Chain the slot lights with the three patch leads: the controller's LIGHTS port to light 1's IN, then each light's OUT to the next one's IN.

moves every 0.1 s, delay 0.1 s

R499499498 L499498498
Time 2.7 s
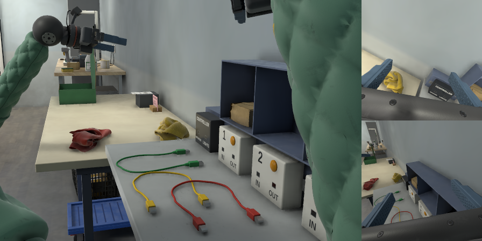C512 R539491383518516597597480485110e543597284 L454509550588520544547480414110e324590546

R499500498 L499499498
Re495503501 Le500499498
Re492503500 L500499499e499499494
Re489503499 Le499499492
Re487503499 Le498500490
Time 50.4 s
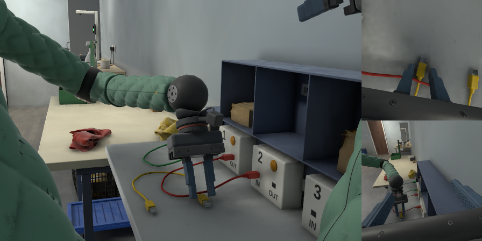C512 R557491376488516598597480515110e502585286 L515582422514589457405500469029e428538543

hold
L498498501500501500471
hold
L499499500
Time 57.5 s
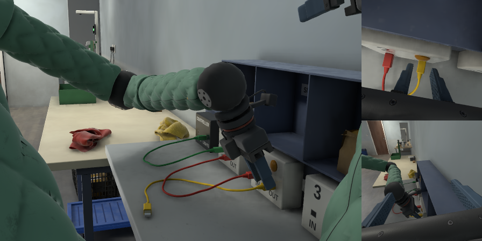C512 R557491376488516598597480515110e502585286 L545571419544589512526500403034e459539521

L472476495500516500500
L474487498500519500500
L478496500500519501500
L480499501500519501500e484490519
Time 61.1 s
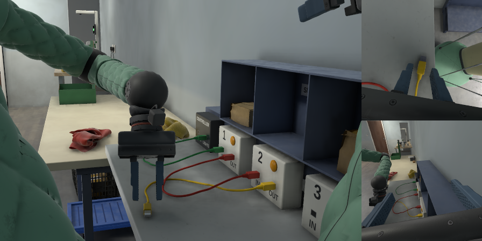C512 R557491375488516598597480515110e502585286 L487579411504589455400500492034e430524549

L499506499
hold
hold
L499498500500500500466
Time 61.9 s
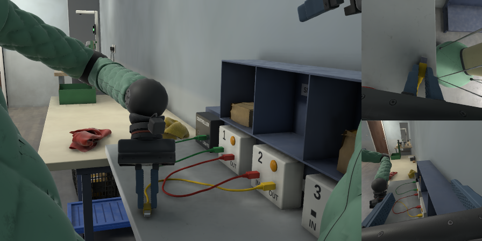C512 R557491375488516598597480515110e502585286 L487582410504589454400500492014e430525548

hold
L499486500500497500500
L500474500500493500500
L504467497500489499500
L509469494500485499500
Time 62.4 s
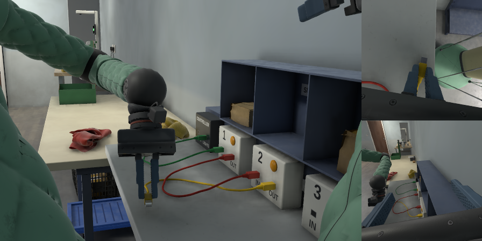C512 R557491376488516598597480515110e502585286 L488575410507589455401500485014e430524549

L516480492500482500500
L521493490499481500500e515507489
L523500489500481500500
L522500489500482499500
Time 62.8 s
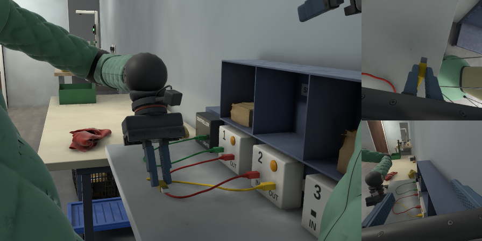C512 R557491375488516598597480515110e502585286 L496569407518589458408500460014e436524546

L522499489500481499500
L522499489500480499500
L522499489500481499500
L522500489500481499500
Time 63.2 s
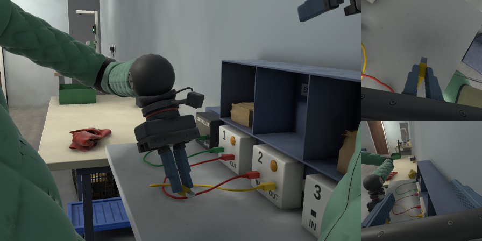C512 R557491376488516598597480515110e502585286 L506569402529589465423500436014e443530538

L523499490500481500500
L522499490500481500500e520512478
L521500490500481499500e519511478
L522500490500481499500
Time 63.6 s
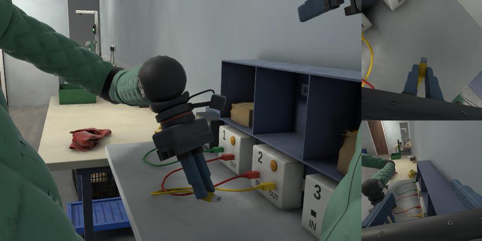C512 R557491375488516598597480515110e502585286 L516570397538589474444500417014e451537529

L522499490500481500500
L522499490500481500500
L521499490501481499500
L520499490501481499500
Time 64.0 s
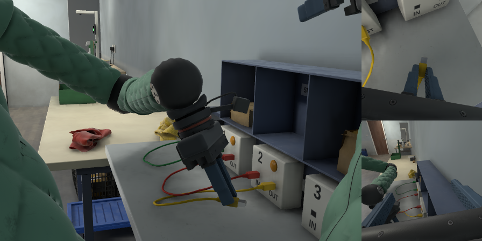C512 R557491375488516598597480515110e502585286 L526570393543589486469500405014e459542518

L521499490500481499500
L521499491500481499500
L520499491500481500500e520500474
L520500491500481500500e527484478
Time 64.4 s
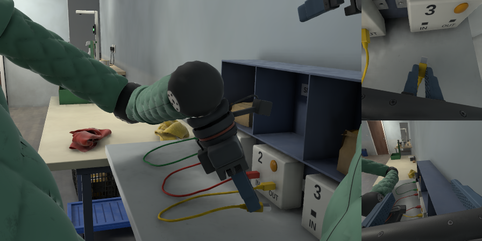C512 R557491375488516598597480515110e502585286 L535570389546589499496500400014e466546506

L521501493500482499500e529475483
L520503496500483499500e525477485
L517506500500486500500e520479490
L513507503500490500500e515480495
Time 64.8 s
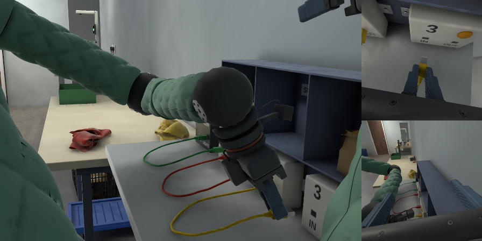C512 R557491375488516598597480515110e502585286 L544572386545589511522501403014e477539498

L507504503500495500500e508487498
hold
hold
hold
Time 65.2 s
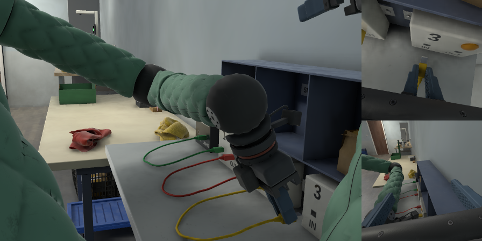C512 R557491376488516598597480515110e502584286 L547574387544589514529501404014e481533497

L507498503
L514498505
L513498505
L508498503
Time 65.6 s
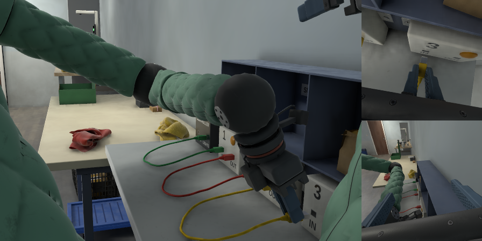C512 R557491375488516598597480515110e502584286 L551574388544589514529501404014e481532497

L507498503
L506498502
hold
hold
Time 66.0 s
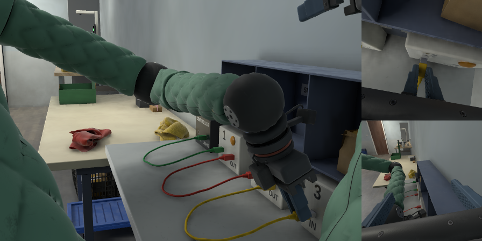C512 R557491376488516598597480515110e502584286 L554574389544589514529501404014e482531497

L501499501
hold
L502499501
L504499502500500498500
L508499503
L510499503500500498500
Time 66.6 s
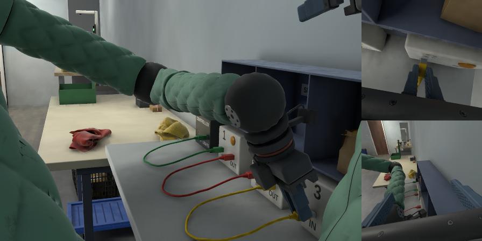C512 R557491375488516598597480515110e502585286 L554574389544589514529501404014e482531497

L510499504
L510500504
L508500503
L501499501
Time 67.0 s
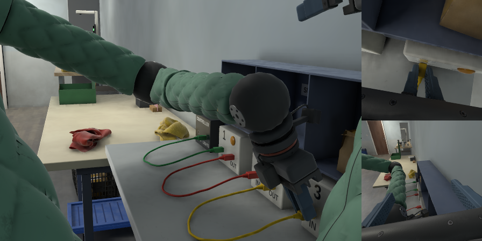C512 R557491375488516598597480515110e502584286 L556574389544589514529501404014e482531497

L498499500500500499500
L497498500
hold
hold
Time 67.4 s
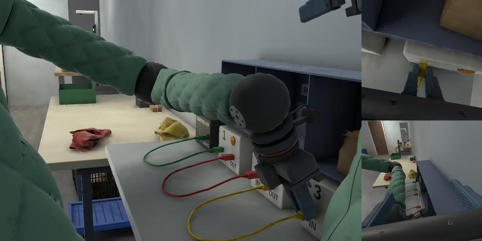C512 R558491376488516598597481515110e502585286 L556574389544588514529501404014e482531497

L497498500500501500520
hold
hold
hold
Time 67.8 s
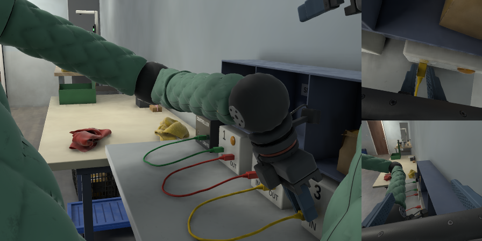C512 R557491375488516598597480515110e502584286 L556574389544588514528501404031e482531497

L498497500
L492489498
L483478495500500500504
L474466492e507486500
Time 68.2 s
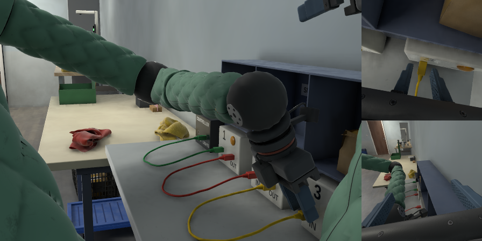C512 R557491375488516598597480515110e502585286 L555572389544589514528501404034e482531497

L468458490500500500509e514467503
L465454490e519449504
L465455490500500501509e518445503
L465455490e517442500
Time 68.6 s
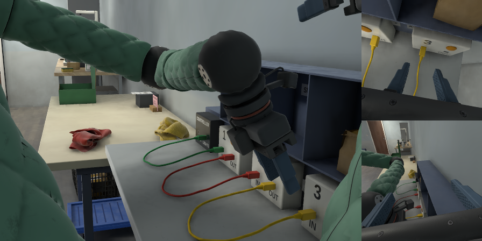C512 R557491375488516598597480515110e502585286 L543556385545588514528500404047e487517499

L466458490500499501504e515444499
L472465492e511457497
L480474494500500501500e507468497
L489486498e503481500
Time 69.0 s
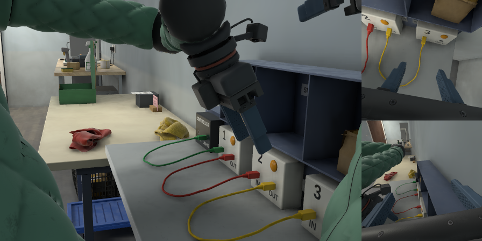C512 R557491375488516598597480515110e502585286 L530540381544589514529500404060e493495498

hold
hold
hold
hold
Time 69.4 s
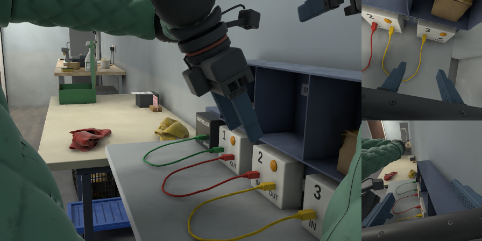C512 R557491376488516598597480515110e502585286 L527536380544589514529501404060e494490498

hold
L498498500
hold
hold
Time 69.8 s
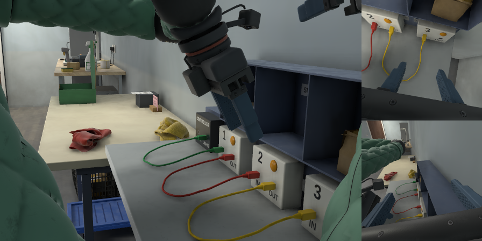C512 R557491375488516598597480515110e502585286 L527536380544589514529501404060e494490498

hold
hold
hold
hold
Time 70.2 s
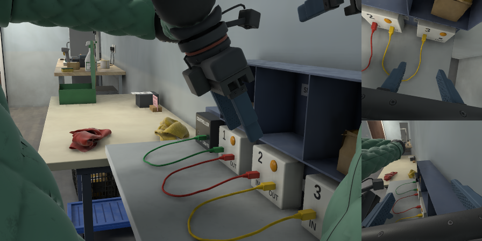C512 R557491375488516598597480515110e502585286 L527536380544589514529501404060e494490498

done
